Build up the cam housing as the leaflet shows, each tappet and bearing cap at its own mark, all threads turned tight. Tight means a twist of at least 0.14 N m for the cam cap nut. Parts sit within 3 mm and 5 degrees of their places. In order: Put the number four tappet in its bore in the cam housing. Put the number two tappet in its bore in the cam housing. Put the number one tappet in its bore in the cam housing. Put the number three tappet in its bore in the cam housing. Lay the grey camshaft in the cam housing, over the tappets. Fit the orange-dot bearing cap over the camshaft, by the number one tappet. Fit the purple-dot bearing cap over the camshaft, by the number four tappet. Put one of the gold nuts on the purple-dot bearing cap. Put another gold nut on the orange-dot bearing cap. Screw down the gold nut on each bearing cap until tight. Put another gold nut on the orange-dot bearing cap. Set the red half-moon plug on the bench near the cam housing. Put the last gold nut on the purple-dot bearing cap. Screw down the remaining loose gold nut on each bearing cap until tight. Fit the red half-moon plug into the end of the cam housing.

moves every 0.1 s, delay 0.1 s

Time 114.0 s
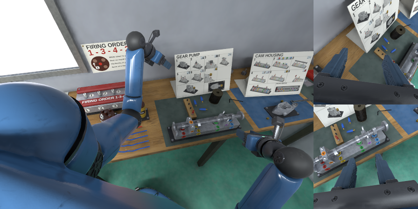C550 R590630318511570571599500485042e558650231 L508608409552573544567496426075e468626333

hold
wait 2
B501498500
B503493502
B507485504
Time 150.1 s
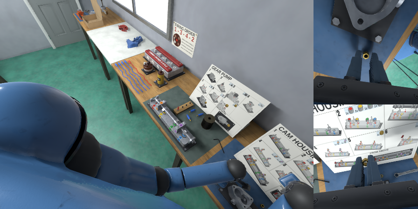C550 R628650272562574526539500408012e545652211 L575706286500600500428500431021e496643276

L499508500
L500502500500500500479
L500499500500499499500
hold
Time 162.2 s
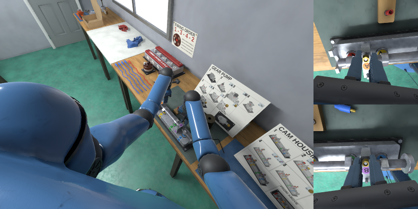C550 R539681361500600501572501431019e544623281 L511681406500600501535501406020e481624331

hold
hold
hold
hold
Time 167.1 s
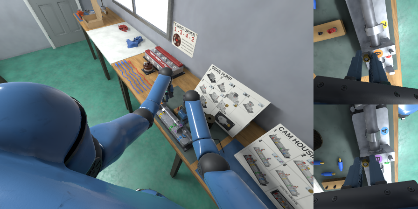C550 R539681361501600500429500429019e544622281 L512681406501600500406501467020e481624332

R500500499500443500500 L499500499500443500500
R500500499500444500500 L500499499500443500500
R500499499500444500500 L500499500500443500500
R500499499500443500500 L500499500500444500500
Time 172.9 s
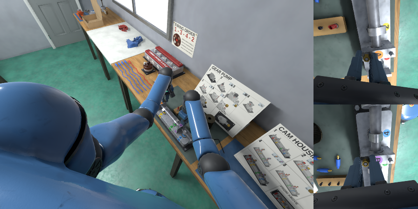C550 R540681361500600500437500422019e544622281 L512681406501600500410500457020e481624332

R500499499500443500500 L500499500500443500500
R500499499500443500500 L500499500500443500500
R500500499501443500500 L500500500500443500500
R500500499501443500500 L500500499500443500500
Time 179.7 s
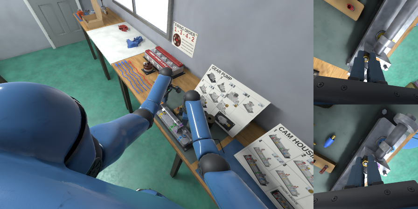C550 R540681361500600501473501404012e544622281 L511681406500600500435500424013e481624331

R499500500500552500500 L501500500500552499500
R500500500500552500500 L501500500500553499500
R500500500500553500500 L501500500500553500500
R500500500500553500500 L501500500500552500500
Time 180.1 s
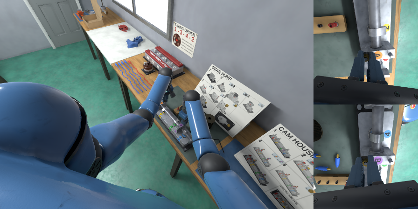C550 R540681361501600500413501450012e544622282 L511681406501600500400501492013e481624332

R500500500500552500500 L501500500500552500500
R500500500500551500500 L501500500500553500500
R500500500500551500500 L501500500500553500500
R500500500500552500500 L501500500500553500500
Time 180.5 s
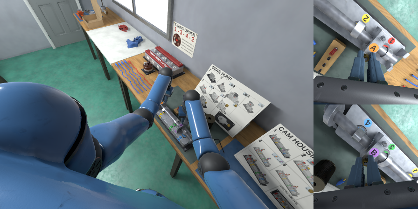C550 R540681361501600500404501528012e544622282 L511681406500600500425500566013e481624332

R500500500500552500500 L501500500500553500500
R500500500500552500500 L501500500500553500500
R500500500500552500500 L501500500500553500500
R501500500500552500500 L501500500500553500500
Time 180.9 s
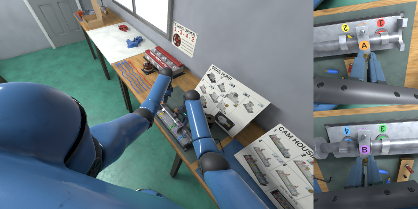C550 R540681361500600499453501588012e544621282 L511681406500600500495500600013e481624332

R501501499500552500500 L501500500500553500500
R501501499500548500500 L501500500500549500500
R500500499500530500500 L501500500500530500500
L501500500500510500500
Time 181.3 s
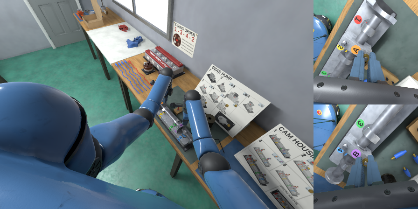C550 R540681361500600500523501597012e545622282 L512681406500600500563500578013e482624332

hold
R500500499500500500500
hold
R500500499500504500500 L501500500500504500500
R500500499500524500500 L501500500500524500500
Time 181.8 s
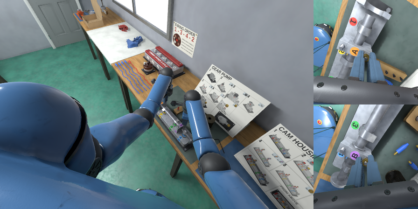C550 R540681361500600500528500596012e544622282 L511681406499600500567501574013e482624332

R500501499500546500500 L501500500500546500500
R500501499500556500500 L501500500500556500500
R500501499500554500500 L501500500500554500500
R500500499500534500500 L501500500500534500500
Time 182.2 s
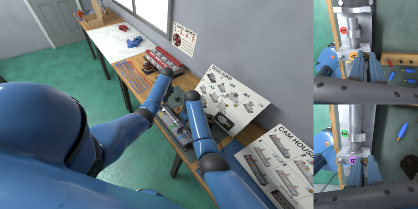C550 R540681361500600500582500557014e544622281 L511681406499600500599501516014e482624332

hold
hold
hold
R500500500500501501510 L501500500500501499510
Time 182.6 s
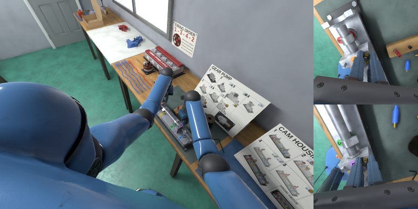C550 R540681361500600500592500540014e544623281 L511681405499600500600501497014e482624332

R500500500500502501506 L501500500500501499506
R500500500500501500500 L501500500500501500500
hold
hold
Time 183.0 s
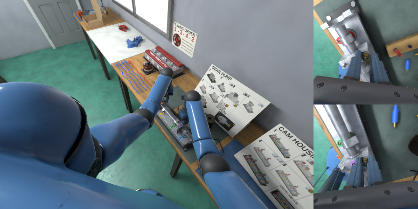C550 R540681361499600500592500539020e544623281 L512681405499600500600501495020e482624332

hold
hold
hold
hold
R500490499 L500490500
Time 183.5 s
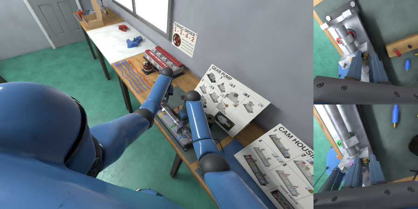C550 R540681361499600500592500539020e544622281 L512681405499600500600501495020e481624332

R501481499 L500481500501499500500
R502479498502501501500 L500480500502493501500
R505479496504502502508 L500485499503486503500
R512480490506503503500 L501489499505478504500
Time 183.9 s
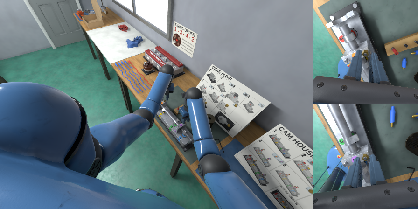C550 R540674360498600503593501538020e545625279 L512674406498600502600502503020e482624331

R520481484508504503516 L501492498508471504503
R529483475508505502500 L503492497510465503500
R537485468508506500523 L504492495510462501504
R543490463508508498500 L506491493510462499500
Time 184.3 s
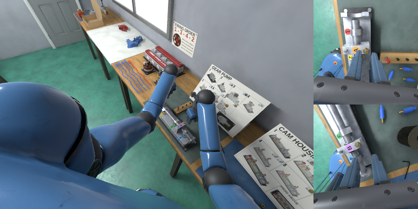C550 R551665352496599515595499531042e551636266 L512670405490599512588503548022e484627326

R546494460507509498506 L508491491509462497500
R548496457505509497500 L510492489509462496500
R548498457504510497506 L512494486508464495500
R548499456504511497500 L514495484507465493500
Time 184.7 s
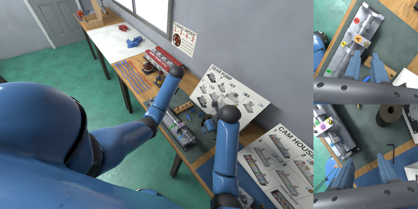C550 R571662334502597525598493518055e556645248 L516667400486597519546490588024e486630322

R547500455503512496505 L515495482506466492504
R546501454501513496500 L516497480505467492500
R546501454501514497503 L517498479504468491500
R547500453500514497500 L518500477503468491500
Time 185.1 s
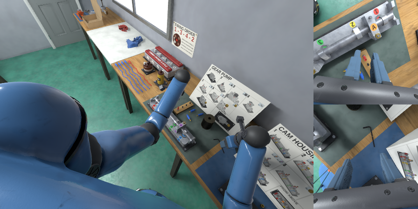C550 R591662314511595528599488499064e557650233 L523665392488597520495479598024e488633316

R546500452499514497500 L518501476503468491500
R545501452499515497500 L519502475503468490500
R545501451499516497500 L520503474502469490500
R545500450498516497500 L519503473501469490500
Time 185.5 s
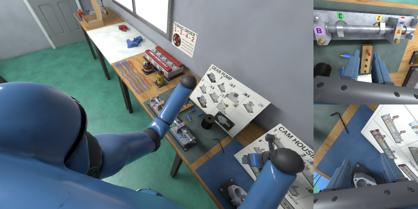C550 R611662292521595525596485477064e557651225 L531666381492598520447479582028e489636310

R544500450497516497500 L519504472500468490500
R544500450497516498500 L520505471499468490500
R543500449498516498500 L519506469499468490500
R543500449497516498500 L519506468499467490500
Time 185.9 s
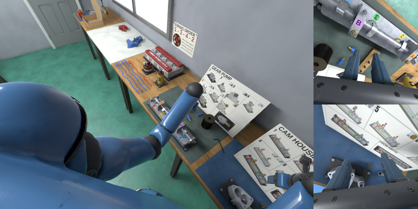C550 R630662270528594516588481455064e559651221 L540668368498598518412490547028e489639303

R543500449497516499500 L520507466498467491500
R542500448497515499500 L520507464497466492500
R542500449497514499500 L520508463496465492500
R542500451498513500500 L519507462496465492500
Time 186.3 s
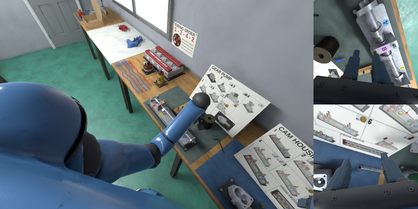C550 R647662247532594506575478437064e567650220 L549671352503599515400503497028e489642296

R541501453499511500500 L519508461495465494500
R539501457499509500500 L519508460495465495500
R537502461500508500500 L518508460495465496500
R536503466501507501500 L517509459495465496500
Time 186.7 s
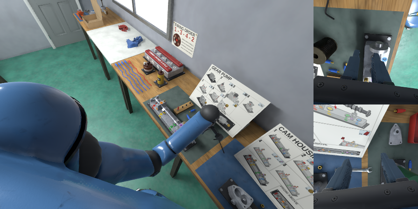C550 R664662227532595500564478427064e579647217 L557675335505599510416509446028e490644290

R534503471502505502500 L517509459494465497500
R530504476503503502500 L517508459494466499500
R526504482504501503500 L516507460495467500500
R521504488504500503500 L514506464496470500500
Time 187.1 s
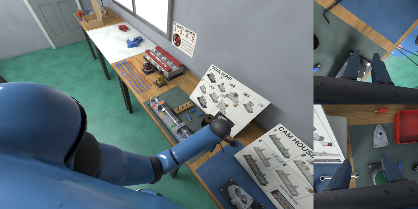C550 R678664215529596502560484422064e591641213 L564679316504600504455505411028e492644284

R516503492504500502500 L511505470497475500500
R510502495503500502500 L508503479498482501500
R506501497 L505502487498488501500
R503501499501499501500 L502501494499494500500
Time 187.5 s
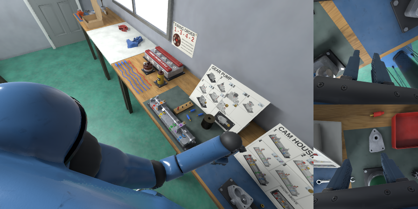C550 R685666212525597507561491421064e596638212 L569681304501600501487502401028e494643282

hold
R500499500500500500500 L499500500
hold
hold
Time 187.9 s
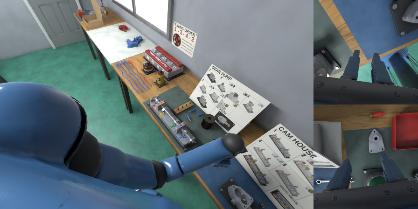C550 R685666211524597508561491422064e597638211 L569681303502600501491501400028e494643282

hold
R499500500
hold
R499500501
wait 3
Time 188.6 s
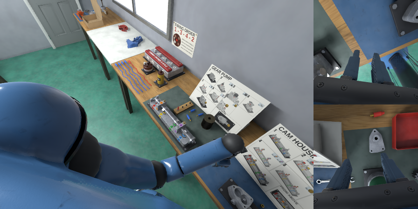C550 R685666212524597508561491422064e596638211 L569681303502600501491501400028e494643282

B500499500
B499495501
B498490503
B496485504
B495480505
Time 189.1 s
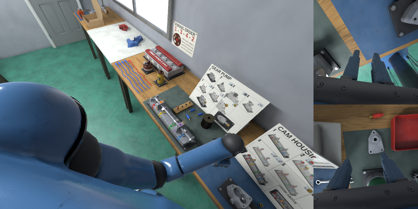C551 R685666211524597508561491422064e597638210 L569681303502600501491501400028e495643281

B494475507
B493472508
B492468509
B492465510
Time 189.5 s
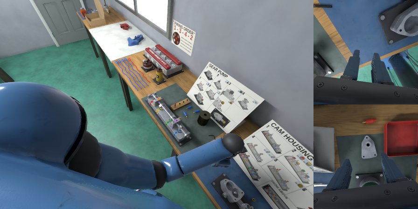C550 R685666212524597508561491422064e596638211 L569681303502600501491501400028e494643281

B491462511
B490460512
B490457512
B490456512
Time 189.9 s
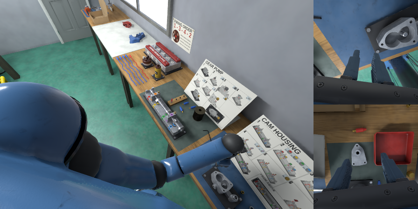C550 R685666212524597508561491422064e597638211 L569681303502600501491501400028e494643281

B489455512
B489455513
B490455513
B490456513
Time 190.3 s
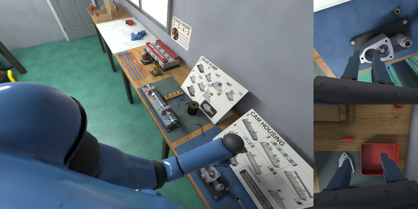C550 R685666212524597508561491422064e596638211 L569681304501600501491501400028e494643282

B490458512
B490460511
B491463510
R499499500 B492466510
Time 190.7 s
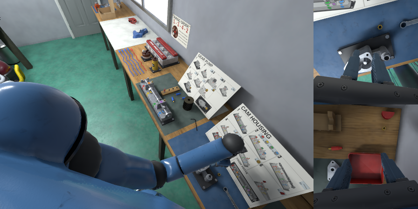C550 R685666212524597508561491422064e596638212 L569681304501600501491501400028e494643282

B493469509
B493472508
B494477506
B496482505
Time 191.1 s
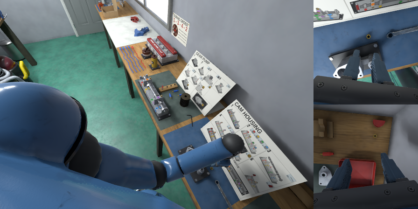C550 R685666212524597508561491422064e596638211 L569681304501600501491501400028e493643282

B497486504
B498491503
B499496501
hold
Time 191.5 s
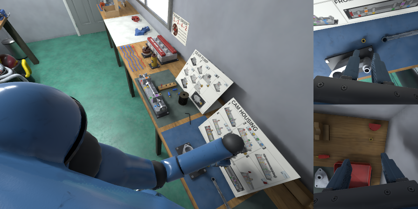C550 R685666212524597508561491422064e596638212 L569681304501600501491501400028e493643282

hold
hold
hold
hold
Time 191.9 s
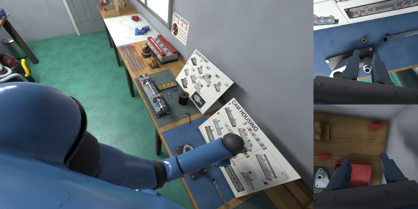C550 R685666212524597508561491422064e597638211 L569681303502600501491501400028e494643281

R502502500500502499500 L501500500500506500500
R503503501500503497500 L501501500499512499500
R505505501501505494500 L500502501498520498500
R508507502501507492500 L500503501497528498500
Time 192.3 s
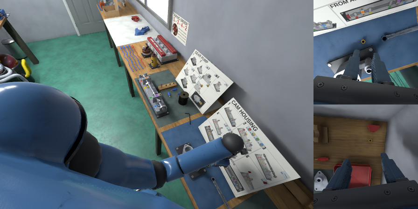C550 R686668212529595507557489419064e594639212 L569681304503600499473500404028e493643282

R509509502502508492500 L501503501498533498500
R510510502503509492500 L502504501498537497500
R510511501503509492500 L502504501498538497500
R509510501503508492500 L501504501499538498500
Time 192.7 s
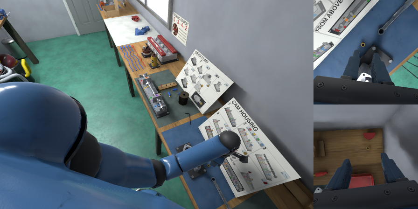C550 R691672213541591506544486411064e590642212 L570683304505600493426499432028e493643283

R509510501504507492500 L500504501500539498500
R509510501505507492500 L500504501500539498500
R510510501505507491500 L501504501501538498500
R511511501504507490500 L501504501502538499500
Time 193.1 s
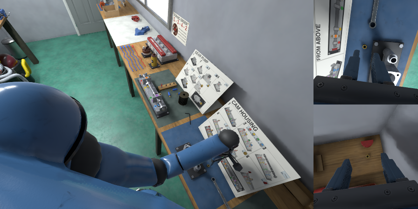C550 R695677213553584507532487406064e586644212 L570685305503600492401502485028e495643284

R512511501505506488500 L500505501502539499500
R512512500506505487500 L501505502502539499500
R513514500508505487500 L500506502503538499500
R514515500509504488500 L500506502503536499500
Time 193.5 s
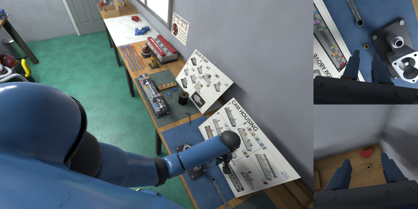C550 R701683213569572509522491403064e581646212 L571688305500600494410503543028e496642284

R512515500508502491500 L500506502503531499500
R510513500507501493500 L501506501503525499500
R510513500505501495500 L500510500503518500500
R509514500503501497500 L500513501502512500500
